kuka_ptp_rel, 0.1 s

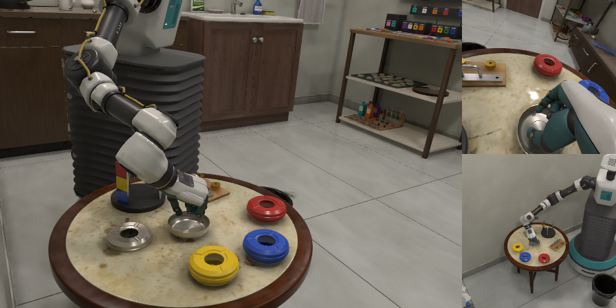R joints 26 53 62 96 -78 -58, 439 -497 547, -16 30 -94, 82 57 4, 16, tips 15 25 124, 15 69 125, 6 43 73, -10 40 65, -21 39 59. Torso joints 138. Base. Camera 791 -1237 1030, -30 87 -38, 93 35 6

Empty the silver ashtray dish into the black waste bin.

GRIP(17.5)
